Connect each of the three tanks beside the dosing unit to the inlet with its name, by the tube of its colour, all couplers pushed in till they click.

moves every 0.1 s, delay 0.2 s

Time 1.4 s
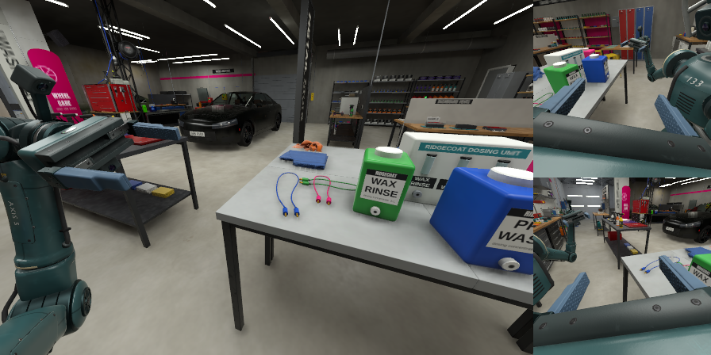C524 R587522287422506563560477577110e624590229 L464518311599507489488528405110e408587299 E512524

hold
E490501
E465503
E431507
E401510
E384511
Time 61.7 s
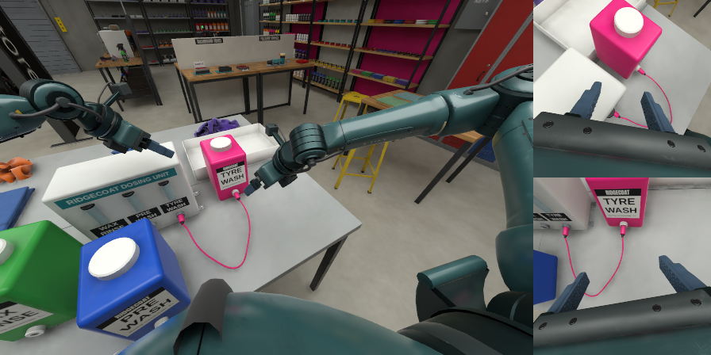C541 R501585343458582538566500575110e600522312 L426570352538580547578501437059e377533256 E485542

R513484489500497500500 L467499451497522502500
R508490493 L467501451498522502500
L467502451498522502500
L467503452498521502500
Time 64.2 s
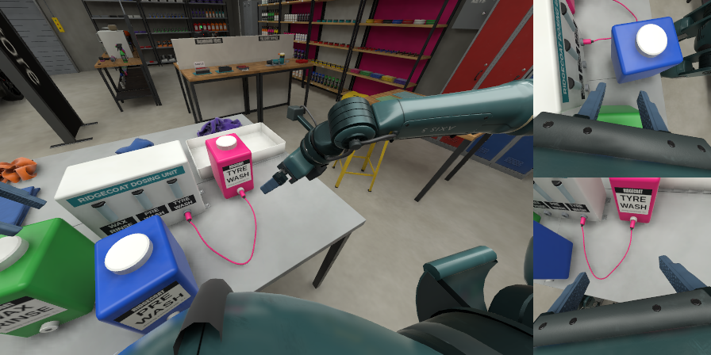C541 R509576336455582536561500579110e607520304 L392571300552585511521500402050e367538220 E485542

B494531495
B494533494
B493535493
B492536493
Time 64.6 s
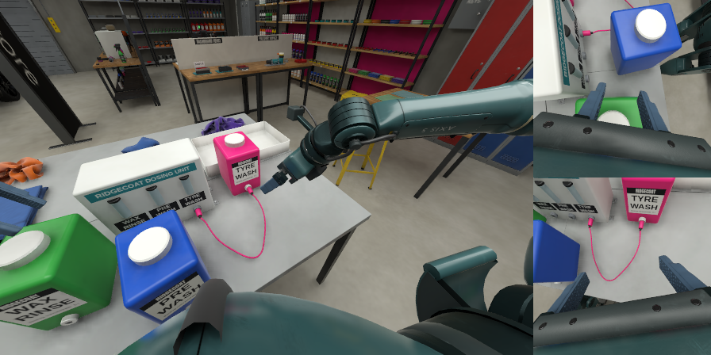C541 R509576336455582536561500579110e607520304 L392571300552585511521500402050e367538220 E485542

L500500500 B492538493
B492539493
B492540493
B492540493
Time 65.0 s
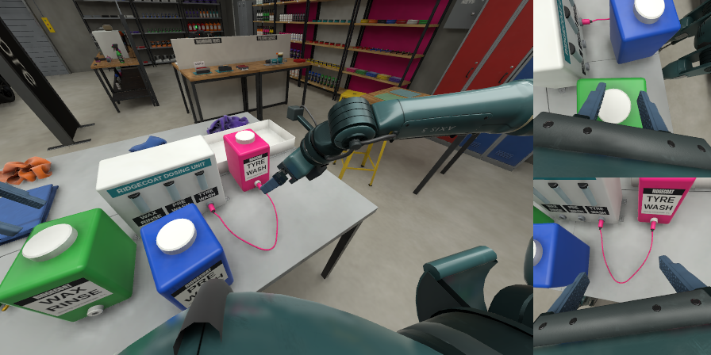C541 R509576336455582536561500579110e608520305 L392571300552585511521500402050e368538221 E485542

B491541492
B491541492
B491541492
B492541493
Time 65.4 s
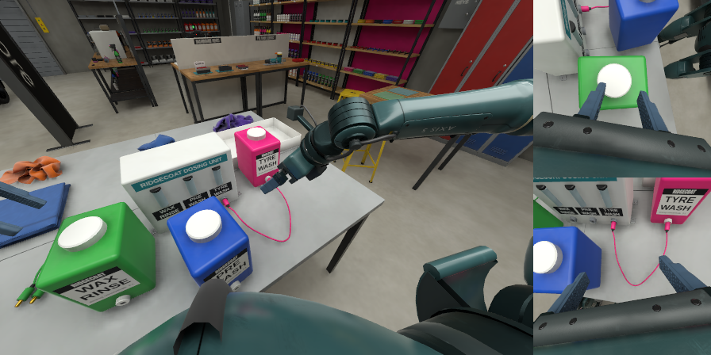C541 R509576336455582536561500579110e606520304 L392571300552585511521500402050e367538220 E485542

B492540493
B492539493
B492537493
B493537493
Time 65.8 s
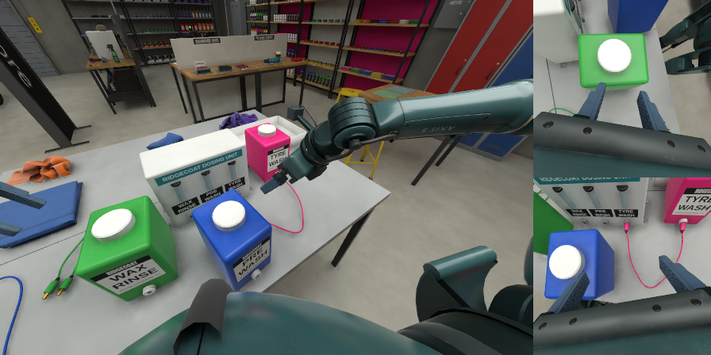C541 R509576336455582536561499579110e607520304 L392571300552585511521500402050e367538220 E485542

B493535493
B493533494
B493531494
B494529495
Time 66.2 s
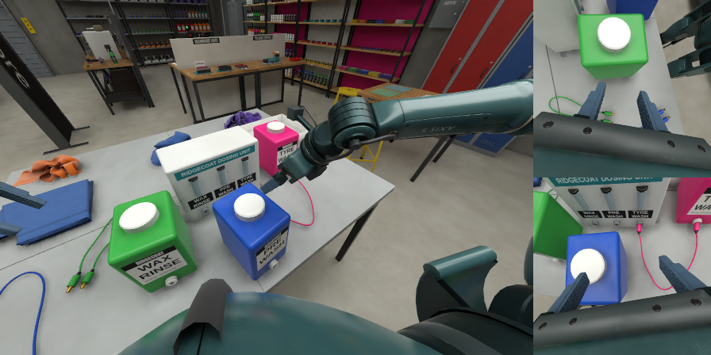C541 R509576336455582536561499579110e607520304 L392571300552585511521500402050e367538221 E485542

B495526495
B496523496
B496520496
B496518497
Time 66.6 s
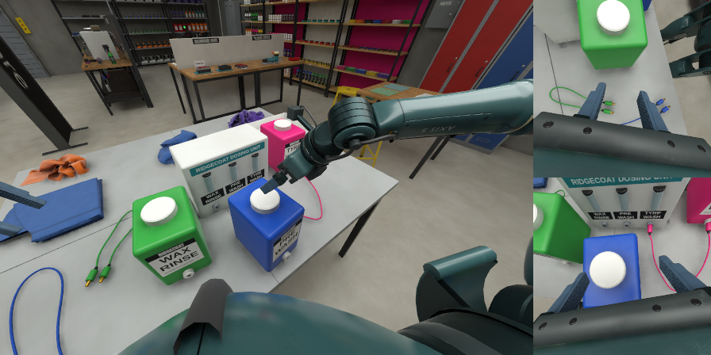C541 R509576336455582536561499579110e608520305 L392571300552585511521500402050e368538221 E485542

B497515497
B498511498
B498508498
hold
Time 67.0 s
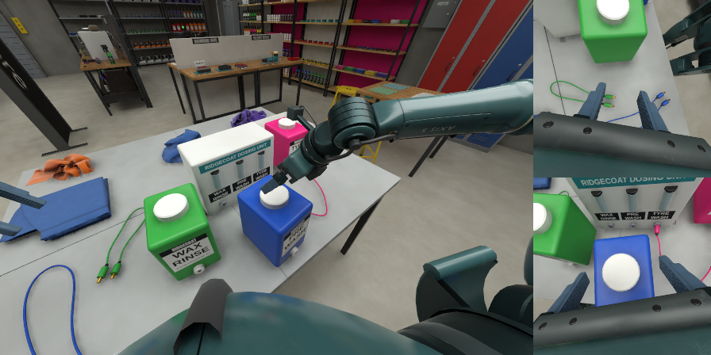C541 R509576336455582536561499579110e608520305 L392571300552585511521500402050e368538221 E485542

hold
hold
hold
hold
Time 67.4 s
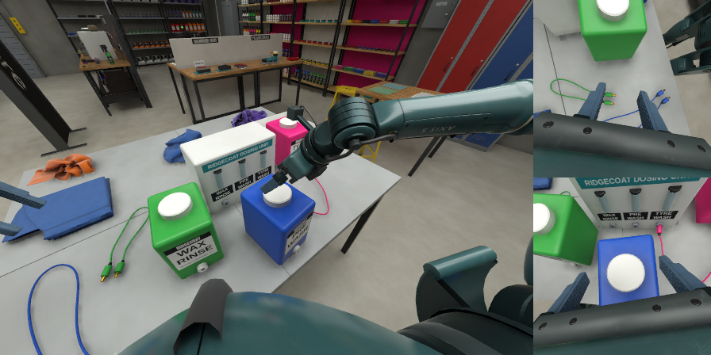C541 R509576336455582536561499579110e608520305 L392571300552585511521500402050e369538221 E485542

hold
E505500
E524500
E556500
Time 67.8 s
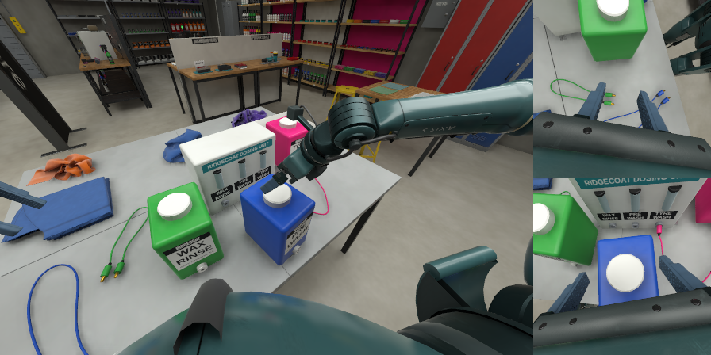C541 R510576336455582536562499579110e608520305 L392571301552585511521500402050e369538221 E486542

E587500
E607500
E605500
E581500
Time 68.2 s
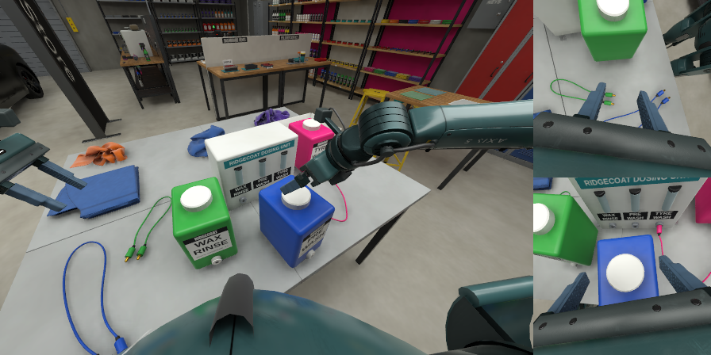C541 R533576332464582545578499563110e623520279 L411571324553585499498500400050e370538252 E499542

hold
hold
hold
hold
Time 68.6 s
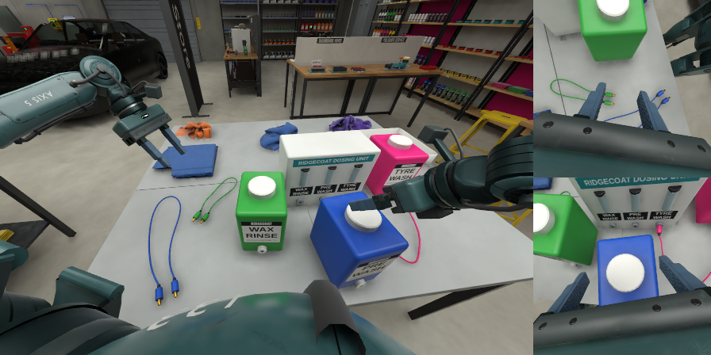C541 R565576316481582554594499534110e632520237 L447571349550585482465500406050e384538295 E518542

hold
hold
hold
R499507501
R499514502
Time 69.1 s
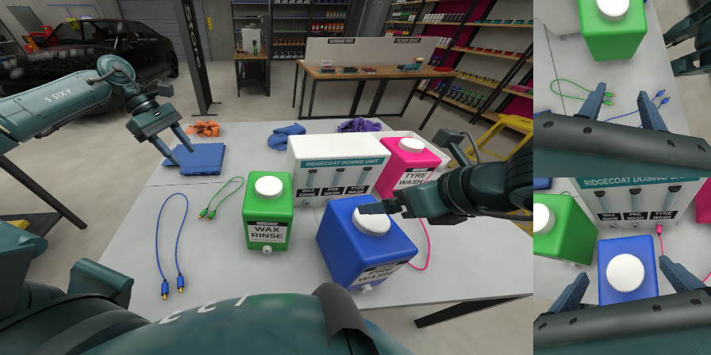C541 R566576316481582554594499533110e632520236 L448571349549585481464500407050e385538296 E518542

R498523504
R498528504
R498527503
R499521502
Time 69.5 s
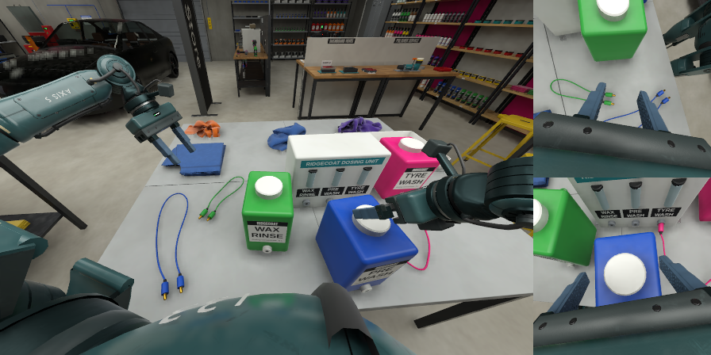C541 R565586317481582554594500533110e632523240 L448571349549585481464500407050e385538296 E518542

R500514501
R500510500
R500505499e499498501
Re499497501
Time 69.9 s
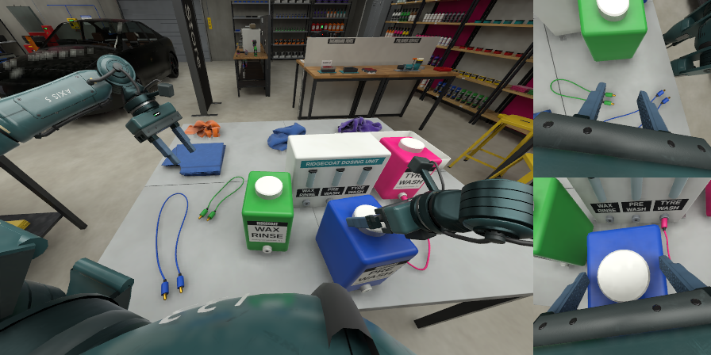C541 R565591318481582555594500533110e632527242 L448571349549585481464500407050e385538296 E518542

hold
R500500500500500500460
R500500500500500500460
R500500500500500500460
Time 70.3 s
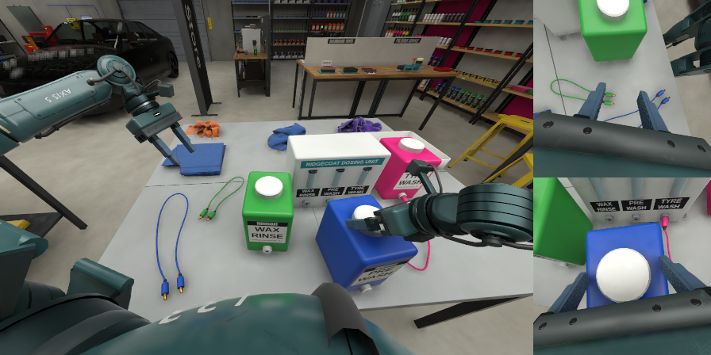C541 R565592318481582555594500533107e631526242 L448571349549585481464500407050e385538296 E518542

R500500500500500500460
R500500500500500500460
R500500500500500500460
R500500500500500500490
